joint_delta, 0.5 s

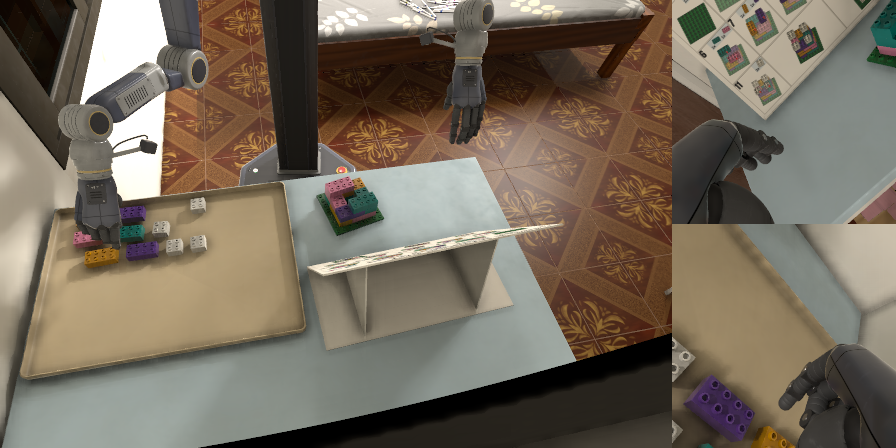R joints 15 29 7 72 11 -65 -40, 595 -344 79, 4 -17 -98, 98 22 1, 22, tips 15 21 125, 15 73 125, 6 43 74, -10 41 66, -21 39 59. L joints 106 101 -136 117 35 -10 51, 303 411 132, 0 0 -100, -100 0 0, 96, tips 15 12 123, 21 -106 124, 4 -106 125, -12 -107 122, -28 -104 102. Torso joints 609. Base. Camera 1063 81 836, -55 4 -84, 2 100 4

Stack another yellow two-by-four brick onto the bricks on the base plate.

R560571510357520564411499t500500500i500500500m500500500r500500500l500500500 Lt500500500i500500500m500500500r500500500 B500500500
